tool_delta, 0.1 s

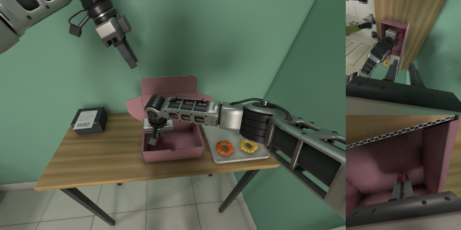R -57 492 396, -2 98 20, -100 0 -10, 5. L -126 179 445, 37 93 4, -10 0 99, 30. Base. Camera 528, 0 68 74, 100 0 0

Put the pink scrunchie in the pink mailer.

R499500513500500500540 L500500500 B500500500
